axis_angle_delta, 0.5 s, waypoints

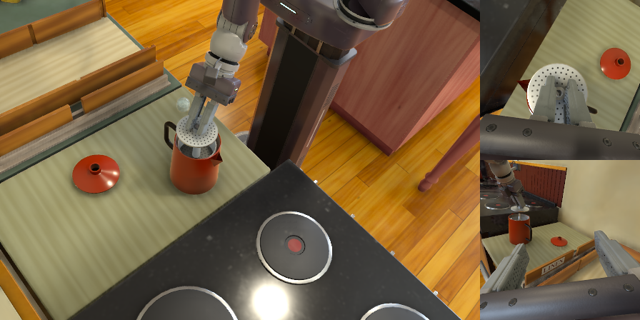R 232 -351 283, 71 70 -7, 68 -66 33, 94. L 417 101 207, 51 16 -84, 31 -95 0, 17. Base. Camera 835 505 930, -48 -32 -81, -71 69 15

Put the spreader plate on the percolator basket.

right position: 0.1 0.0 0.0; rotation: -0.79 0.32 -0.52 0.1
left position: -0.6 -0.1 -1.3; rotation: -0.06 0.38 -0.92 1.6; gripper: 0.0
